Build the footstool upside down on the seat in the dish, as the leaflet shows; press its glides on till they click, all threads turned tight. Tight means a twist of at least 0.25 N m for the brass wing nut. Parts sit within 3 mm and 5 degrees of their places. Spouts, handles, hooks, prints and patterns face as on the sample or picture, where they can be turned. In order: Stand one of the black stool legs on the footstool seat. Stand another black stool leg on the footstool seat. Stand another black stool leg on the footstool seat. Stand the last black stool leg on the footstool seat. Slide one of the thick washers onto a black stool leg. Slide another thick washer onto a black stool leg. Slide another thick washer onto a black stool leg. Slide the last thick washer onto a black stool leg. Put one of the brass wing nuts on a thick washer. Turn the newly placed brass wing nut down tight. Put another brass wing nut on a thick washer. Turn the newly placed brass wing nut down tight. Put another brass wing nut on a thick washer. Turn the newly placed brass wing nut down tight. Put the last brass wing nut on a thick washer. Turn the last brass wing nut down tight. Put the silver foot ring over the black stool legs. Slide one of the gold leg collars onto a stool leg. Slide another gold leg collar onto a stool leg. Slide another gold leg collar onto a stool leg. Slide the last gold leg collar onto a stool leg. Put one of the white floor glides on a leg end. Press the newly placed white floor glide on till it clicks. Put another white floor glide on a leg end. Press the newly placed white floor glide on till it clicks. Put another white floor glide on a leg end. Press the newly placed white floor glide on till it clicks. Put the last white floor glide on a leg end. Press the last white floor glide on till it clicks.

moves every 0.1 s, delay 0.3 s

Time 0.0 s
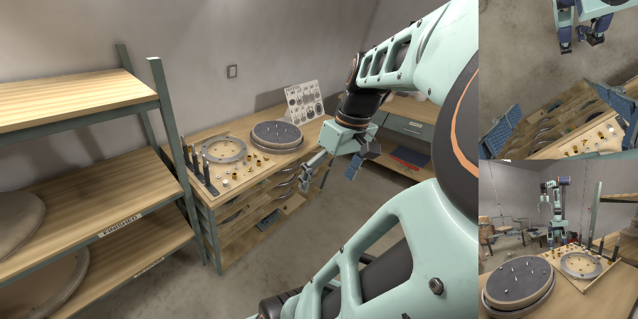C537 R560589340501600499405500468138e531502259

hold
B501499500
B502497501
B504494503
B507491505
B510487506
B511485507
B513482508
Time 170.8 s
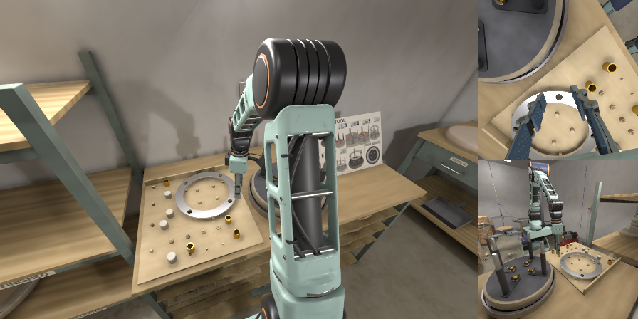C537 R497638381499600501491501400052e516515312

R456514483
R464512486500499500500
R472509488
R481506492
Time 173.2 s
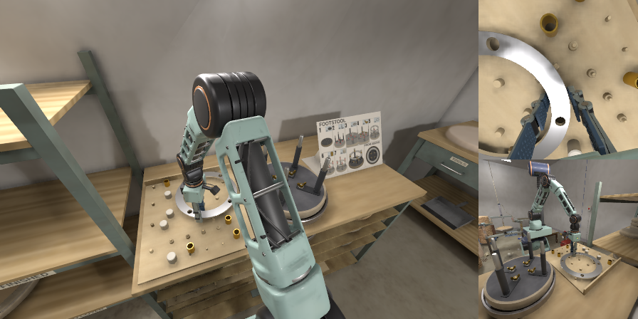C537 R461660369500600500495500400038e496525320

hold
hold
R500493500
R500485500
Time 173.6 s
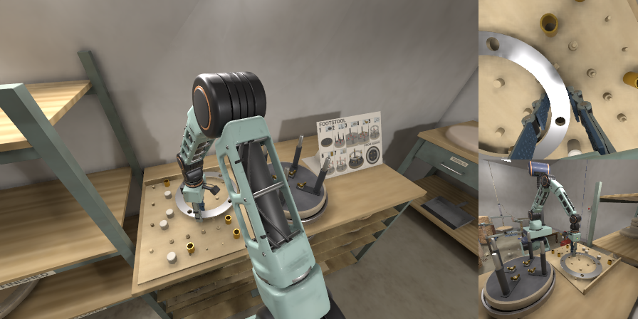C537 R461660369500600500495500400037e496525320

R500477501
R500472501
R500472500
R499475500
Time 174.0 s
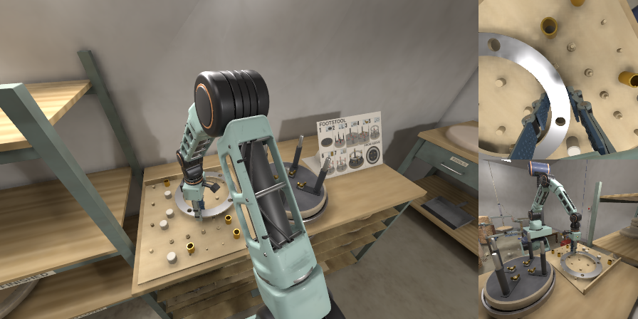C537 R461657368500600498495498400037e497525319

R500481501
R500485501
R500489501
R500492500
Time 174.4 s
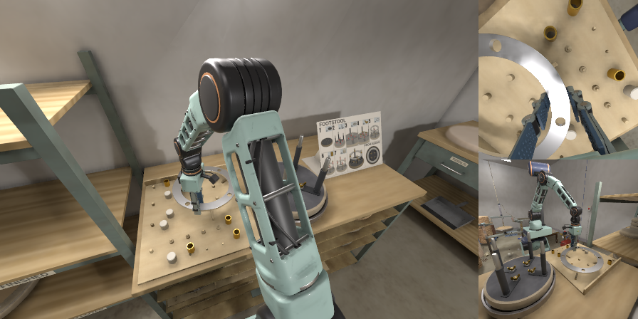C537 R461646368499600498495498400037e500520314

hold
hold
hold
R501491500504500500500
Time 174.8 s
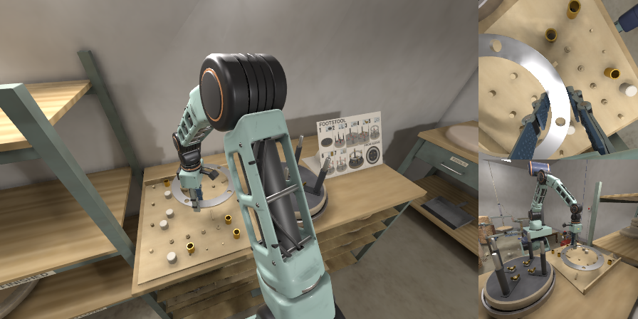C537 R461643368499600498495498400037e501518313

R503483500
R507476498504500499500
R510473496
R513468495
R516465495
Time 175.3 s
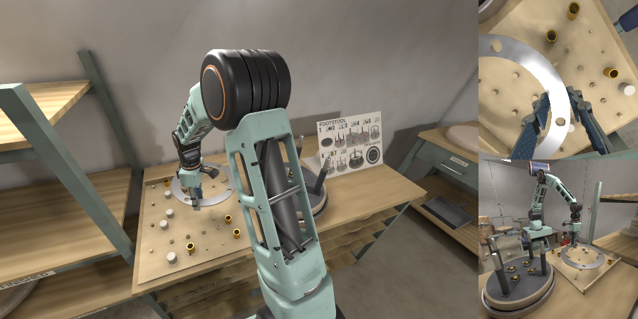C537 R461639368499600499495499400037e502517310

R518464495
R519464495
R520465496503500499500
R521466497
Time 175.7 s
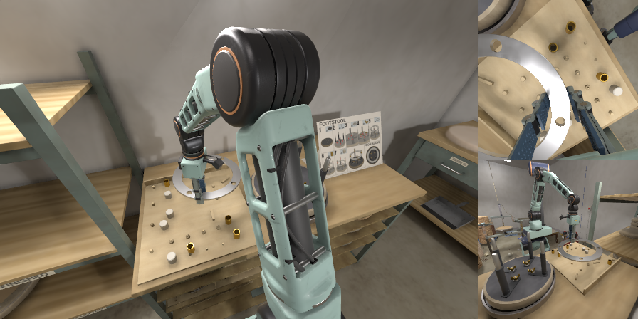C537 R466629367500600500495500400037e507511302

R523466497
R523467497502501499500
R524469498
R525470499503500498500
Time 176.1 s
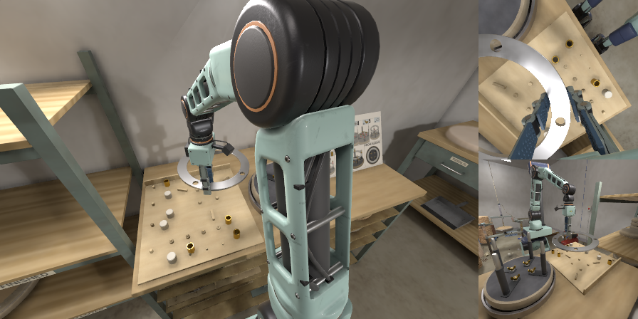C537 R475612364500600500495500400037e513506292

R528471500
R530473501
R532476503
R534478504503501499500
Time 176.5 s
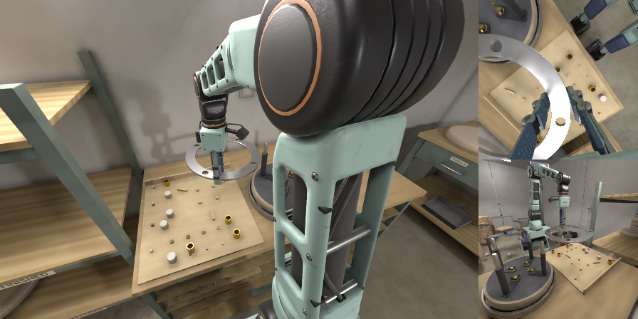C537 R484600363501600500494500400037e517504284

R535482505
R536486506
R537491508
R539494509503501498500
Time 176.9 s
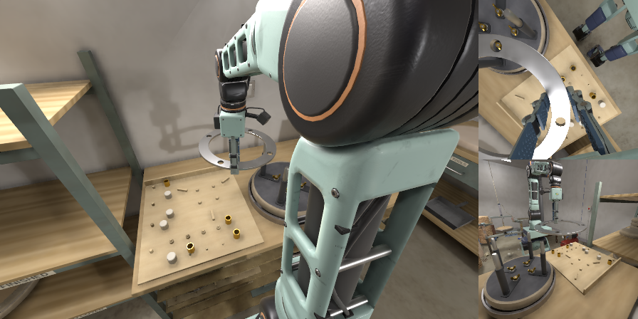C537 R498590364502600501495501400037e521503279

R538498509
R538500508
R539502507503500499500
R539503507
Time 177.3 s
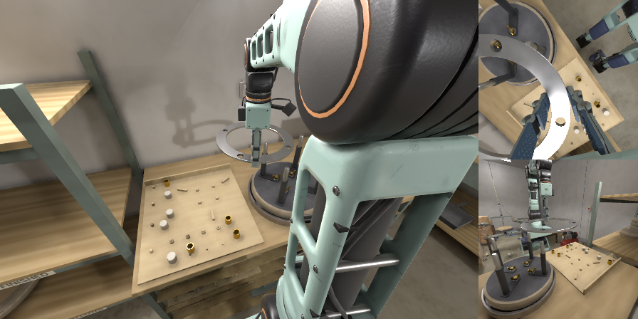C537 R514585367502600501494501400037e522503279

R538505506
R536505506503501498500
R533504504
R530504502
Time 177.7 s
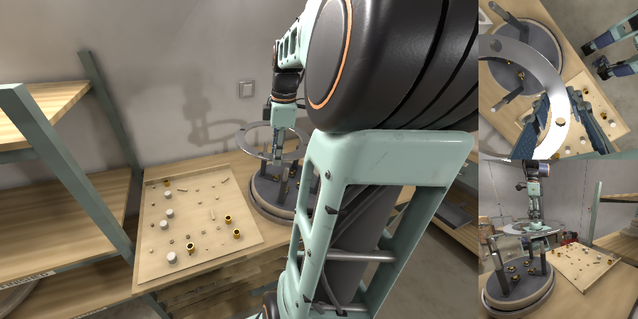C537 R533587370503600502494502400037e524503282

R526504501
R522504501
R516505500
R512505500
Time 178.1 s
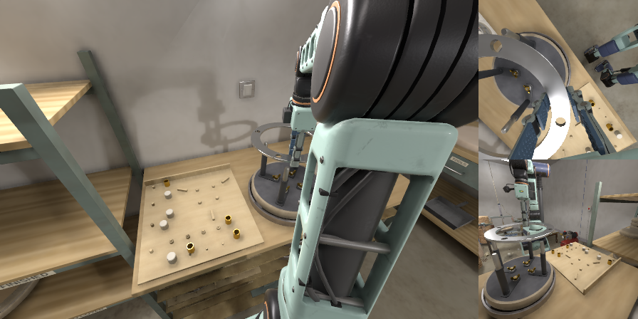C537 R547590372504600502494502400037e526504286

R506504500
R502502500
R500500500
hold
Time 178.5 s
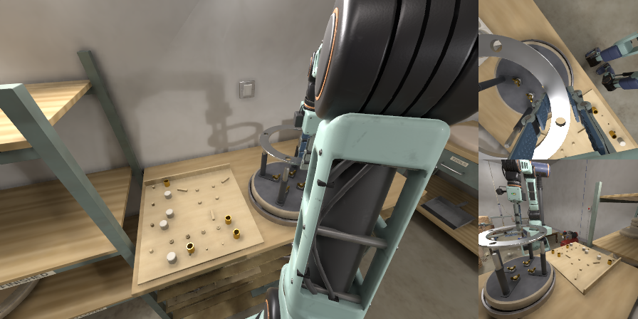C537 R555593372504600502494502400037e527505288

R500498500503500500500
hold
hold
hold
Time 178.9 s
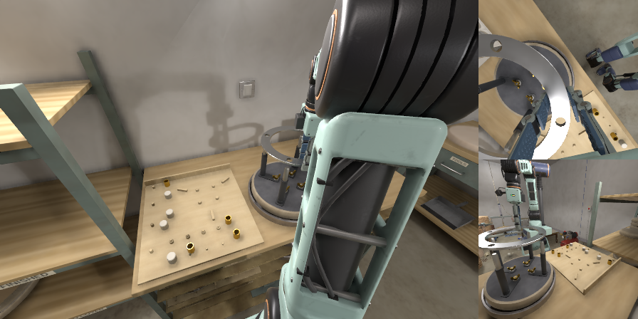C537 R556594372505600502493502400037e528505288

hold
R500497500
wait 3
R499501499
R498505499
R499507499
R500507500
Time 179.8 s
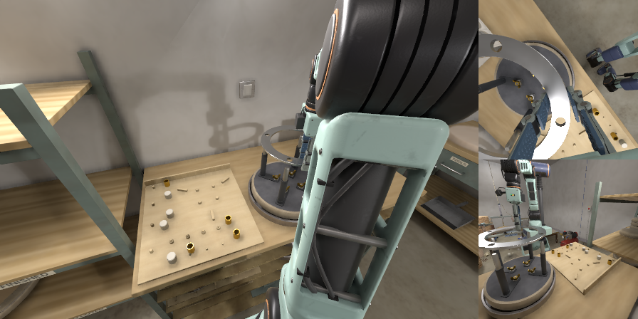C537 R556594372505600502493503400037e528505288

R500507500
R500508500
R500507500
R500507500
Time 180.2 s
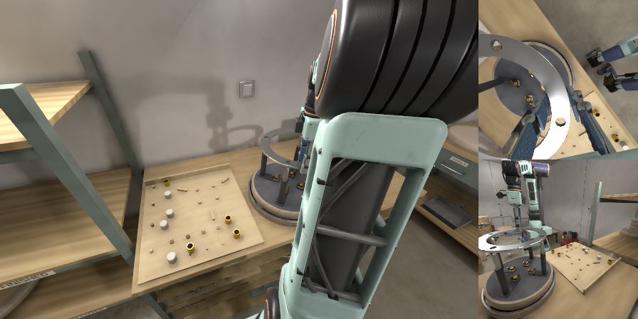C537 R555597372505600502493503400037e528505288

R500507500
R500508500
R500510500503500499500
R500512500
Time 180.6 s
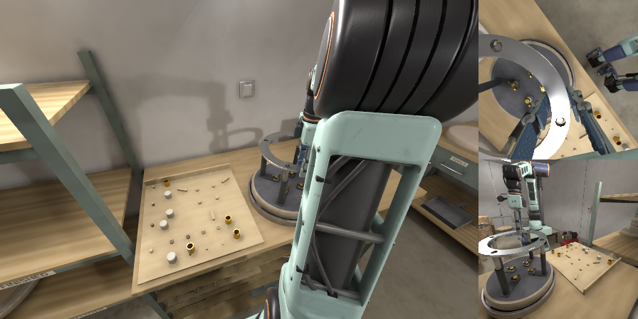C537 R555601372505600502493503400037e528505289

R499514499
R500515500
R500516500
R500514500
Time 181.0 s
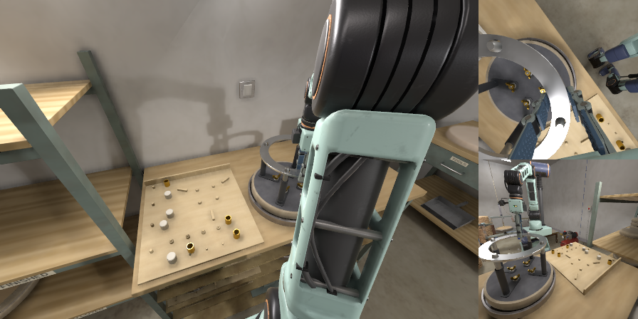C537 R555606372505600503493503400037e528505291

R500508500
R500503500
hold
hold
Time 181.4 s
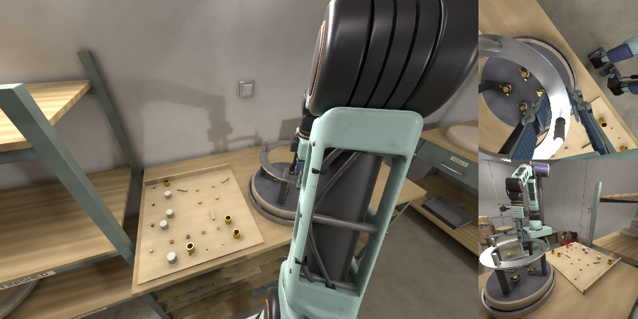C537 R555614372505600503493503400037e528506294

hold
R500499500500500500513
hold
hold
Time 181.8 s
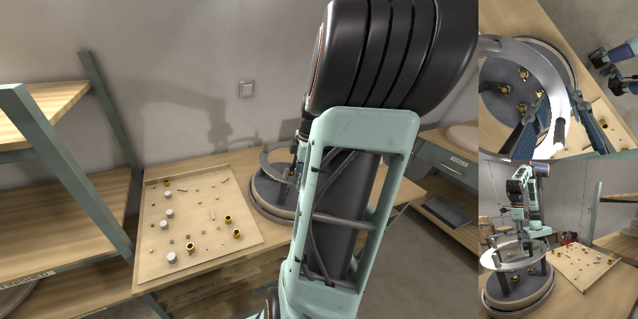C537 R555616372505600503493503400037e528507294

hold
R500496499
R500486499
R497473499
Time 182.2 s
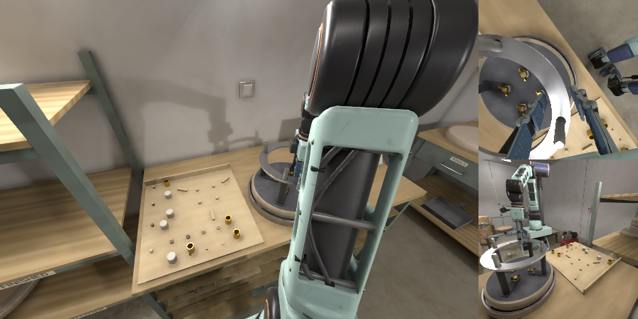C537 R555615372505600503493503400050e528507295

R493462498
R481459496500500500492
R467464492
R454475489
